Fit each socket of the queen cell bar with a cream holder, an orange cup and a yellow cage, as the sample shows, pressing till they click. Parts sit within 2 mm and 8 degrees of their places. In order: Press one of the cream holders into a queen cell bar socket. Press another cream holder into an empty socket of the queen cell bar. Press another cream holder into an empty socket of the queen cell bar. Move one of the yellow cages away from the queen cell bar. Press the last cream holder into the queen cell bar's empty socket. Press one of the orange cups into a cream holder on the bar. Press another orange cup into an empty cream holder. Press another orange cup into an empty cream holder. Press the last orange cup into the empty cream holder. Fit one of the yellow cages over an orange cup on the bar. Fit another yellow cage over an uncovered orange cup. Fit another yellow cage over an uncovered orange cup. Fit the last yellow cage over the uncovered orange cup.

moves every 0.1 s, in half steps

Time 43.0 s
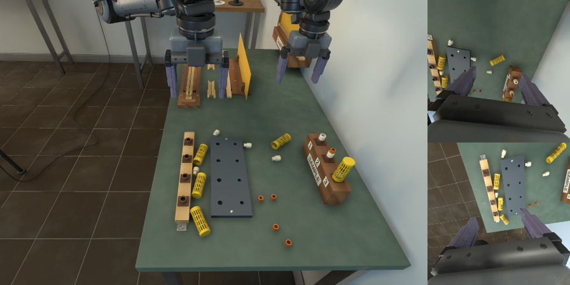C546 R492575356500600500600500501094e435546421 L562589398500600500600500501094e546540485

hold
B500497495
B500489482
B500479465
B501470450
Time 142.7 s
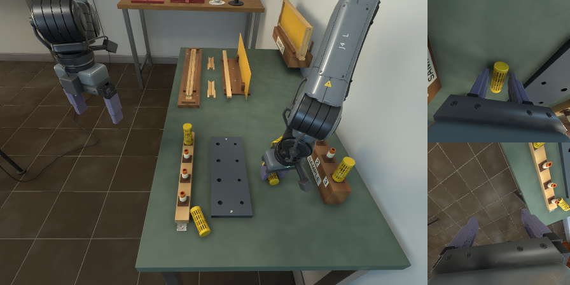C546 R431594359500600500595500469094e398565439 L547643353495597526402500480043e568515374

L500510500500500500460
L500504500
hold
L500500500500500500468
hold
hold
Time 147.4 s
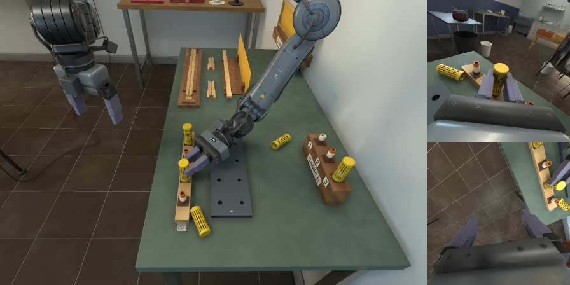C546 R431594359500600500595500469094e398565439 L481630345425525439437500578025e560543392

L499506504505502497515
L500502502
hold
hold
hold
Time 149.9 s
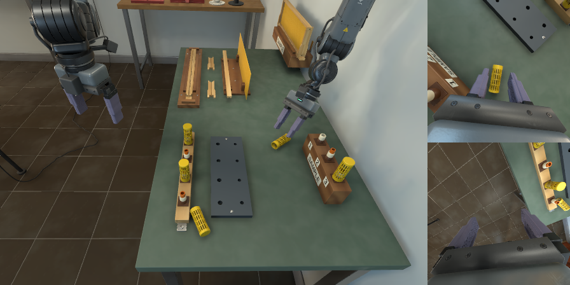C546 R431594359500600500595500469094e398565439 L562632389460586469438500579043e588497400

L519512509503500496500
hold
hold
hold
L500510500
L500522500
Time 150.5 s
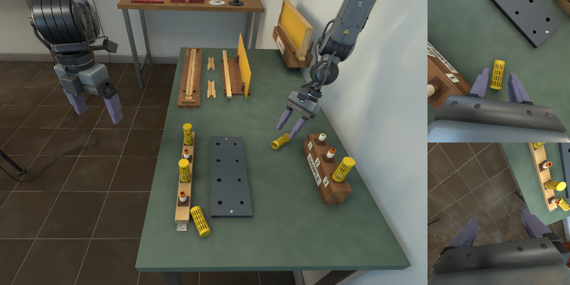C546 R431594359500600500595500469094e398565439 L563634390461587469438500579043e588499400

L498530502
L498532500
L500530500
L500526500500500500460
L500518500500500500460
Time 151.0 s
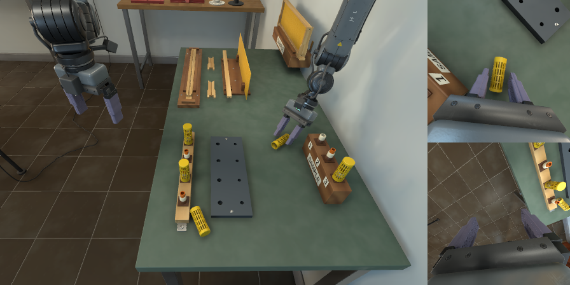C546 R431594359500600500595500469094e398565439 L563641390460587469438500579043e585508399

L500510500500500498460
hold
L500502498500500500462
hold
hold
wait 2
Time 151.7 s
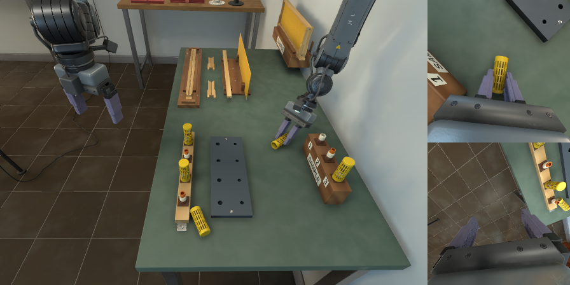C546 R431594359500600500595500469094e398565439 L563643390461587470438500579025e585509399

L498478498500498502500
L491454494503494505500
L473440479514482513500
L452438463527468523500
L439450453535462530500
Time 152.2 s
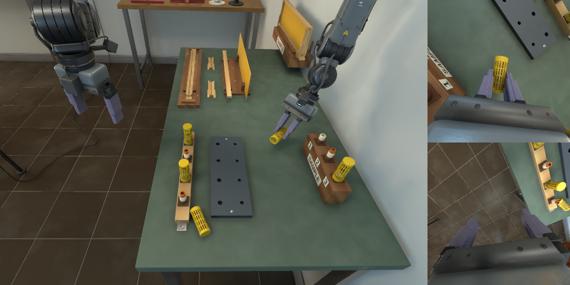C546 R431594359500600500595500469094e398565439 L557632385457586473428485568025e588496399

L433466450539458531500
L432478450542458529500
L432486448542458527500
L432488448544458526500
L432488448549458525500
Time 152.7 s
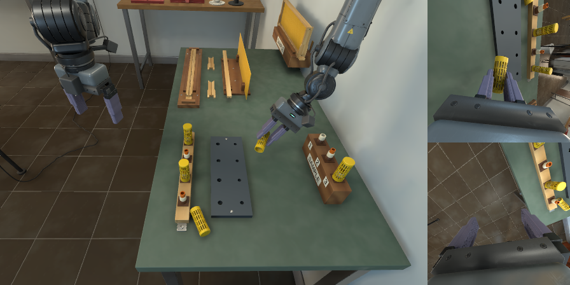C546 R431594359500600500595500469094e398565439 L538625371442580485419445521025e588494397

L432490448549460523500
L430490447549462521500
L430488447552462519500
L430488445554464517500e476532463
L430488445554466515500
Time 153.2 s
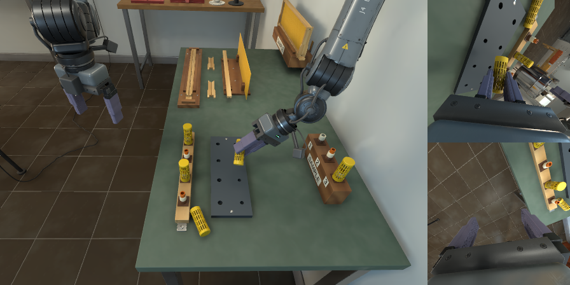C546 R431594359500600500595500469094e398565439 L519622356429571499435434462025e583503390

L428488445556466514500
L430488447559468510500
L428488445557470510500
L427490443559470508500
L424492444560472506500
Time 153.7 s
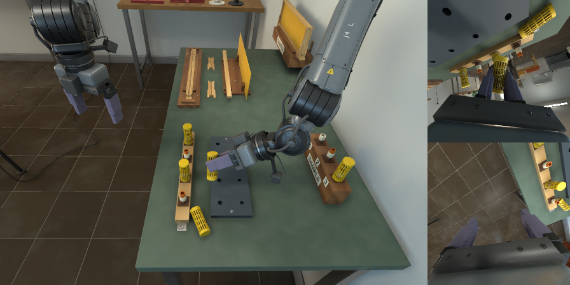C546 R431594359500600500595500469094e398565439 L499619341420559513460464416025e572515378

L426494445556476506500
L434498448548480502500
L448502461534486502500
L464506472518492501500
L482504487508498499500
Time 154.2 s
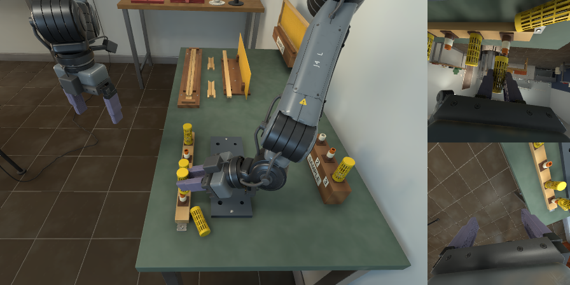C546 R431594359500600500595500469094e398565439 L482619328416550521476499403025e556525368

hold
hold
L502502500
hold
hold
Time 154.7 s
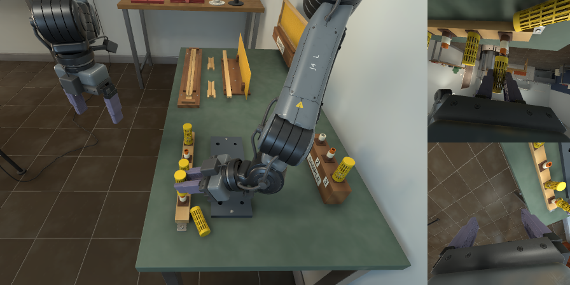C546 R431594359500600500595500469094e398565439 L482619328416550521475500403025e554525367

L498504500
L496510499500500502500
L498520500
L500528500
L500530500
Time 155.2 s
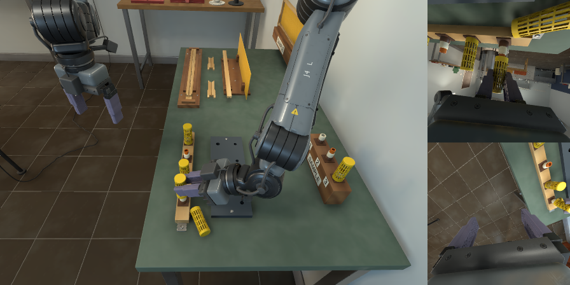C546 R431594359500600500595500469094e398565439 L481623328416549522475500403025e551528367

L500530500
L500528500
L500526502
L501526504498498498500
L500528510499498496500
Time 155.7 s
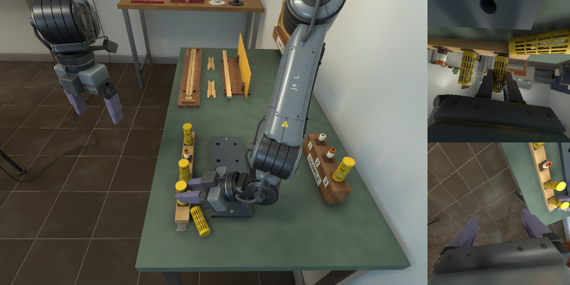C546 R431594359500600500595500469094e398565439 L481630328416550521476500403026e545532367

L504528515499500494500
L505536521
L505538521
hold
hold
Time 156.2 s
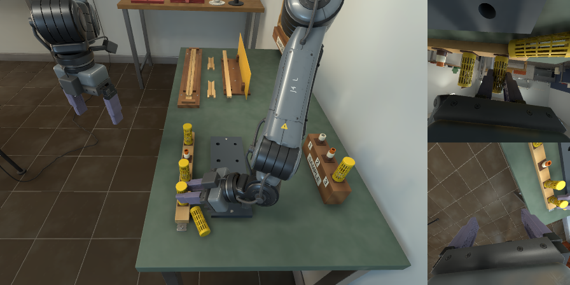C546 R431594358500600500595500469094e398565439 L482631328415548521476499403026e545533367

hold
L502520511499500492500
L502504502501500496514
L502502500
hold
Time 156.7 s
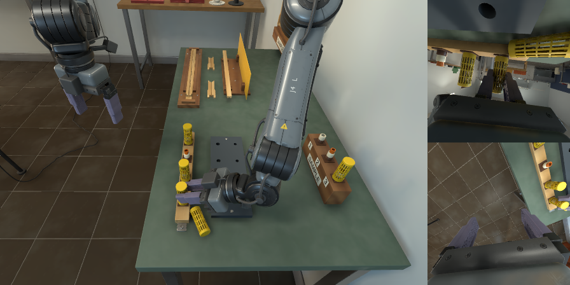C546 R431594359500600500595500469094e398565439 L482631328415548521476499403025e545533367

L502500500
hold
hold
L500496500
L500482500500500502500
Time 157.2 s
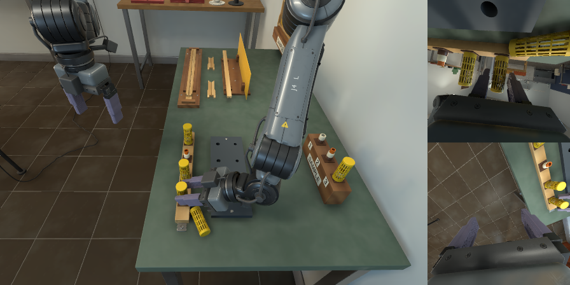C546 R431594359500600500595500469094e398565439 L482630328415549521476500403039e545532367

L500464498498500502500
L503438496494504497500
L507424493489508492495
L512438488483516483500
L515466484476524476500
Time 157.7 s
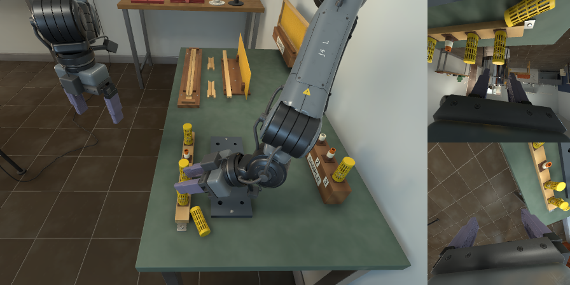C546 R431594359500600500595500469094e398565439 L484614326422559522467491406039e557520367

L516496478471532469500
L520518477470538464500e465462455
L520526475470542462500
L523528471470546460500
L525532472474548461500
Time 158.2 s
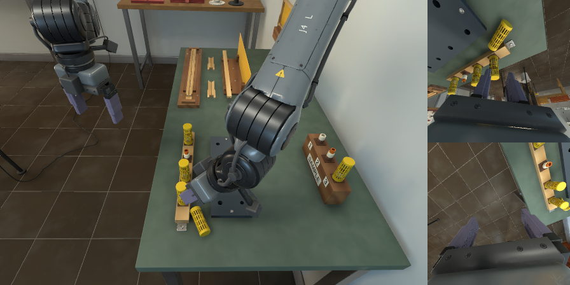C546 R431594359500600500595500469094e398565439 L489619320453585525433485427034e548511356

L525536472478550462500
L525550474484544465500
L518562477491536472500
L512556488495522483500
L505540495497508491500
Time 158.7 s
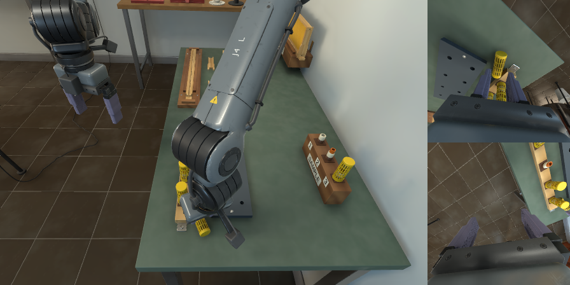C546 R431594359500600500595500469094e398565439 L495633313488597523409499458034e526514348

L504522499
hold
hold
hold
L498510500
L498520500
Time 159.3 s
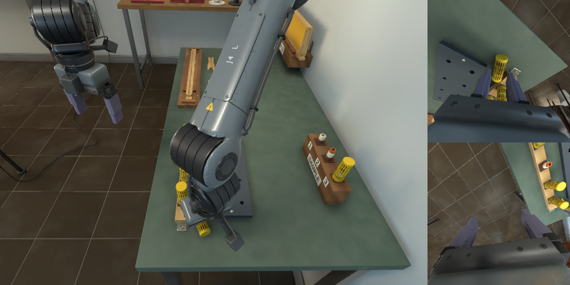C546 R431594359500600500595500469094e398565439 L495635313489597523409500458034e523516349

L498528502
L498532500
L500530500
L500526500500500500465
L500518498
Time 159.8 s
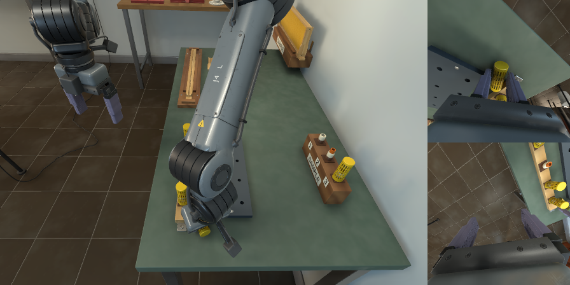C546 R431594359500600500595500469094e398565439 L495642313489597523409500458034e516523351

L500510500
L500506500
L500502500
hold
hold
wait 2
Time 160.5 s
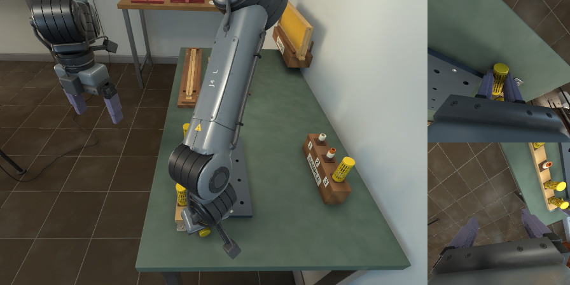C546 R431594359500600500595500469094e398565439 L495644313489597523409500458025e514525352

L500486500
L500468500
L500448502499506504500
L496436510498512510500
L495430519497522520500
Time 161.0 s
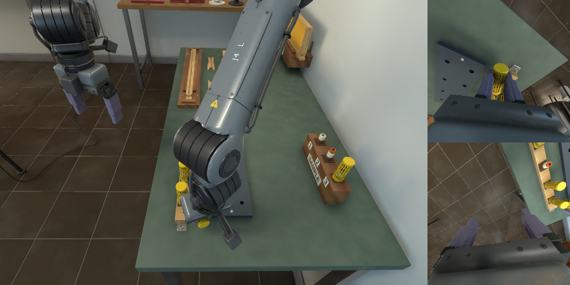C546 R431594359500600500595500469094e398565439 L494632314486596523407495464025e526515349

L493432529495532530500e588440505
L490446537492542537500
L486462544487546542500
L486476546484546544500
L486484544480546543500
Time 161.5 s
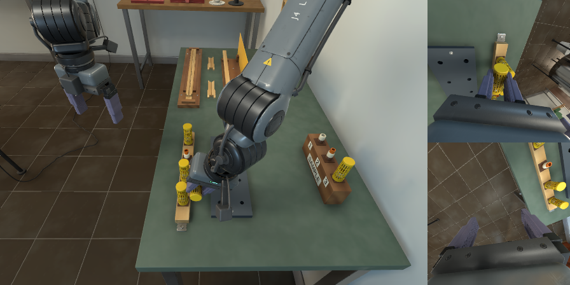C546 R431594359500600500595500469094e398565439 L491620325461589522409458507025e548504354

L486488544476546543500
L488488545473544542500
L488488545470540544500
L488486545468538543500
L486486544464538543500
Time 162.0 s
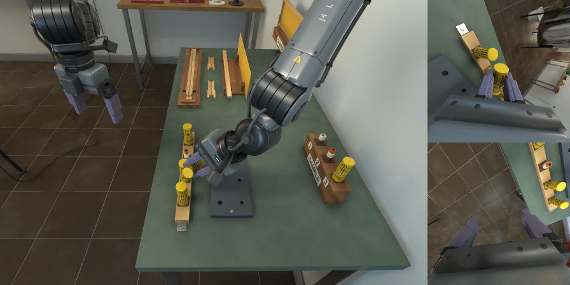C546 R431594359500600500595500469094e398565439 L487616338435574520444437554025e561504363

L486486544462536542500
L488486545461532540500
L488486545457530539500
L486486546454528541500
L486488546452524541500
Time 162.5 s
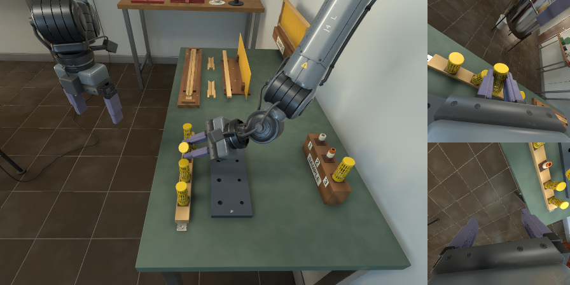C546 R431594359500600500595500469094e398565439 L484612350416552516488454588025e568507370

L488492547451520538500e504520513
L488500549451518538500e494532509
L488510547453516535500e490548512
L489522543458512529500
L490528533470506519500
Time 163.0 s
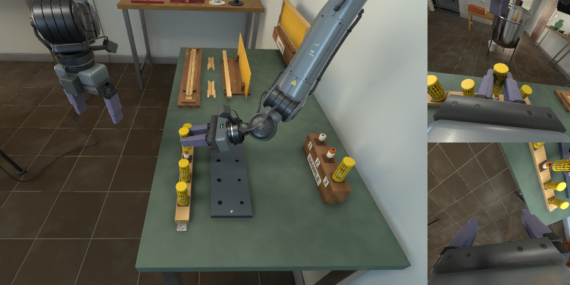C546 R431594359500600500595500469094e398565439 L481615363405530512511496599025e567517374

L492528523484502511500
L496518511
hold
hold
L500500498500500500500
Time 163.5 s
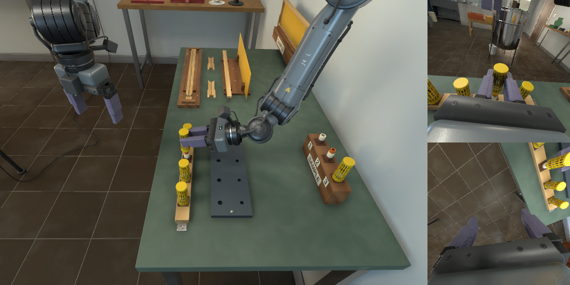C546 R431594359500600500595500469094e398565439 L480618365404527511511501599025e565523375

L500500500
hold
L502504500502500498500
L502512500504500499500
L500520500
L498526500
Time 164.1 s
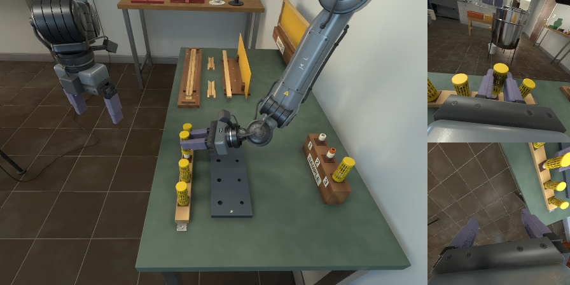C546 R431594359500600500595500469094e398565439 L480622365404527511511499599025e563525376

L500530500
L500530500
L500528500
L500526500
L501524504500500498500
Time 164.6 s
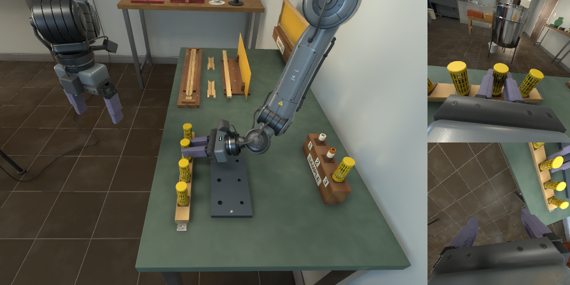C546 R431594359500600500595500469094e398565439 L480629365404527511511499599025e559532378

L503522509499500496500
L504524511499500492500
L506530513502500490500
L504530515
hold
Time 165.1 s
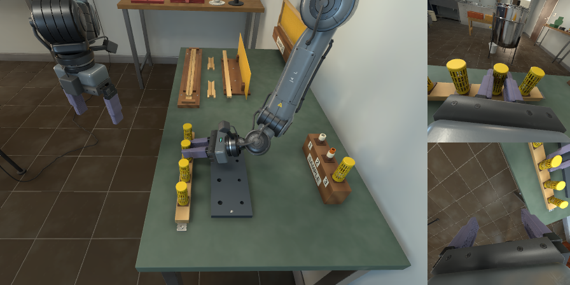C546 R431594359500600500595500469094e398565439 L480630365404526511511500599025e558534379

L504530515502500488500
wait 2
L503516507503500492500
L502504502503500496514
L502502500
hold
